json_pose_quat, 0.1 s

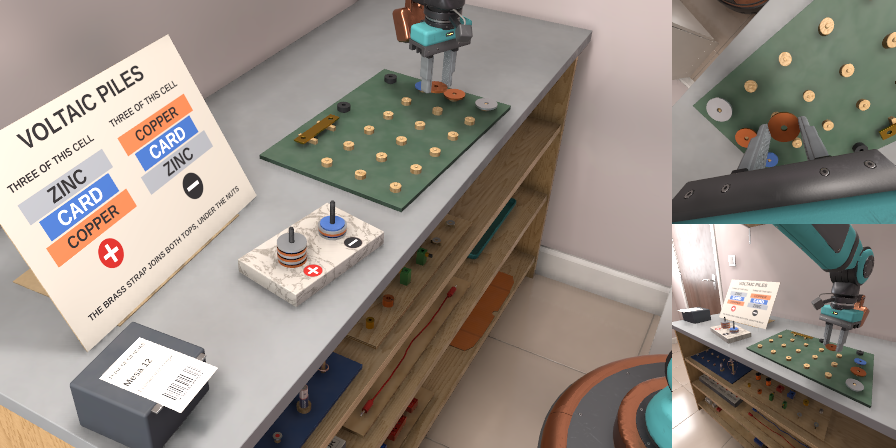R 733 -45 84, 0 0 -100, 14 99 0, 40. Camera -182 1039 775, 60 -54 -59, -67 -75 1
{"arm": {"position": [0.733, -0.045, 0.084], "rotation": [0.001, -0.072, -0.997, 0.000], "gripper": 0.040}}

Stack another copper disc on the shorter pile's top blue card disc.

{"arm": {"position": [0.707, 0.019, 0.107], "rotation": [0.002, -0.071, -0.997, -0.001], "gripper": 0.030}}
